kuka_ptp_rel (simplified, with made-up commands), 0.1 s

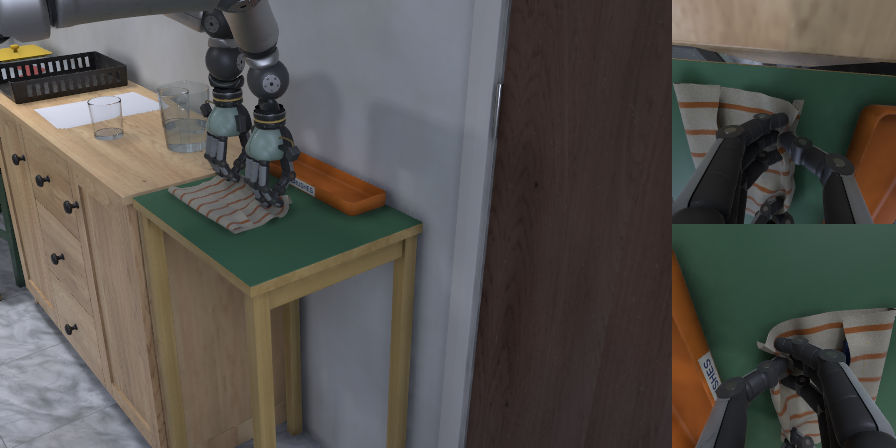R joints 94 7 -123 72 -59 13 -24, 592 -56 26, 0 1 -100, -100 -2 0, 0, tips 0 -4 142, 23 -1 143, 0 12 148, -23 0 143. L joints 88 15 -110 73 -69 4 -30, 588 92 31, 0 -1 -100, 100 2 0, 0, tips 0 5 141, 23 -5 144, 0 -12 146, -23 -5 144. Torso joints 749. Base. Camera -82 -1157 589, 54 72 -44, 80 -60 0

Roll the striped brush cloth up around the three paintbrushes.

L: PTP_REL {A1 0.20, A2 0.31, A3 0.09, A4 0.81, A5 -0.09, A6 -0.50, A7 0.46}
L: GRIP(0.6)
L: SET_thumb({thumb_x 0.0, thumb_y -1.5, thumb_z 0.1})
L: SET_index({index_x 0.0, index_y 1.5, index_z 0.0})
L: SET_middle({middle_x 0.0, middle_y 1.8, middle_z -0.3})
